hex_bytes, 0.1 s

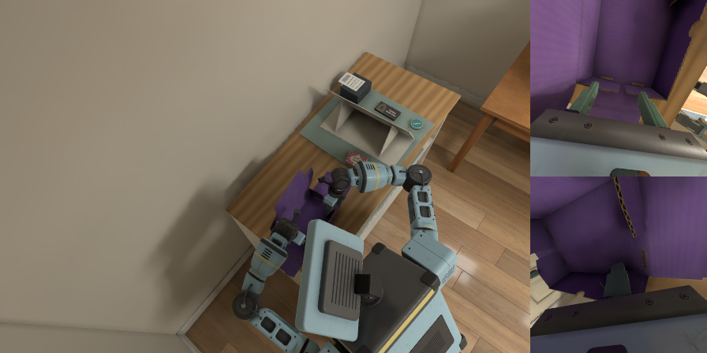R 49 1529 547, -25 90 -34, 53 43 73, 0. L -104 1483 423, 7 99 14, 81 2 -59, 69. Base. Camera 1562, -14 89 43, 99 16 0

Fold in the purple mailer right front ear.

7E17F380E800800800FF2800800800800800800593800800800
